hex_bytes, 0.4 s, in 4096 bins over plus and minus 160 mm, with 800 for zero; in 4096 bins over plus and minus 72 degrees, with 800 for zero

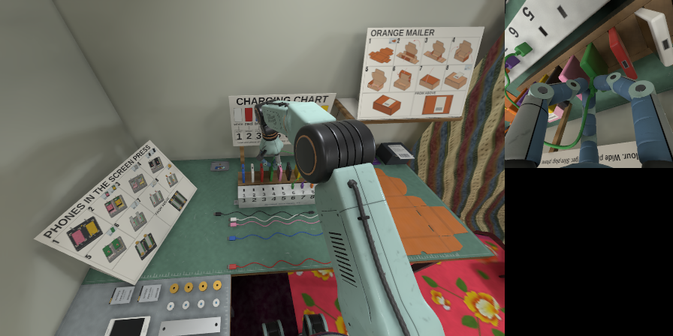R 92 546 571, 16 99 2, -47 5 88, 7, tips 0 -10 144, 14 7 143, -7 4 144. Base. Camera 695, 0 71 71, 100 0 0

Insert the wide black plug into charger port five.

7F87FC7CB800800800C3A8007CB80D8128118107E281A811800800800
